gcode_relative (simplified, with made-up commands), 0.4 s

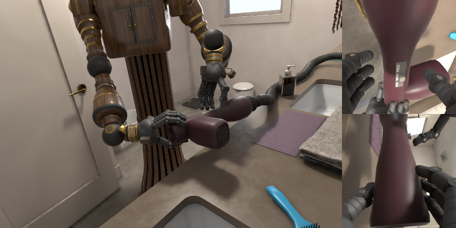R 624 180 109, 4 100 0, 0 0 100, 60, tips 0 -41 144, 23 31 146, 0 36 147, -23 32 147. L 540 302 147, 49 -10 -87, 80 46 39, 76, tips 0 48 145, 23 -46 147, 0 -46 147, -23 -46 147. Camera 1273 198 478, -90 -7 -43, -1 99 -13

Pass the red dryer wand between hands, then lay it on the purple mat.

T1 G91 G1 X0.0 Y0.0 Z0.0 A0.0 B0.0 C0.0 S44.8
T2 G91 G1 X14.0 Y-4.3 Z-33.6 A2.6 B-1.1 C1.9 S66.6
T2 M100 (thumb) 0.0 -8.3 -0.4
T2 M100 (index) 0.0 8.3 0.0
T2 M100 (middle) 0.0 8.3 0.0
T2 M100 (ring) 0.0 8.3 0.0
